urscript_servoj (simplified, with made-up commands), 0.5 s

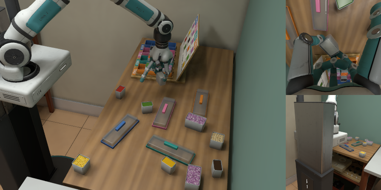R joints -36 41 88 0 51 -96, 549 353 143, 0 0 -100, -67 74 0, 36, tips 0 -49 148, 110 -36 130, 7 12 145, -8 12 146, 20 7 94. Torso joints 770. Base. Camera 804 -770 954, -22 74 -64, 95 30 2
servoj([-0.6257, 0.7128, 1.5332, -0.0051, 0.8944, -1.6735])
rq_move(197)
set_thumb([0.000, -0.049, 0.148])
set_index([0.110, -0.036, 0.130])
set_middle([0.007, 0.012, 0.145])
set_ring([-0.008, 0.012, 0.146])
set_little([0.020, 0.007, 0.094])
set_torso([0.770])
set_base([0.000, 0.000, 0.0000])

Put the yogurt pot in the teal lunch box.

servoj([-0.8471, 0.7482, 1.4172, 0.0024, 0.9723, -1.1857])
rq_move(222)
set_thumb([0.000, -0.037, 0.145])
set_index([0.112, -0.037, 0.128])
set_middle([0.005, 0.006, 0.142])
set_ring([-0.005, 0.005, 0.141])
set_little([0.020, 0.007, 0.093])
